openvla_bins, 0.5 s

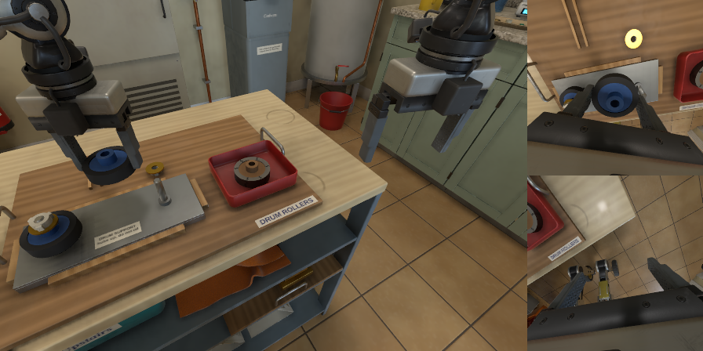R 207 -41 371, 0 73 68, 98 -13 14, 110. L -247 -24 406, 0 73 68, 100 -5 5, 74. Base. Camera 386, 0 -73 -68

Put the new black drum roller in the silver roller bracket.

128 128 128 128 128 128 255 175 137 136 128 128 128 148 128 128 128
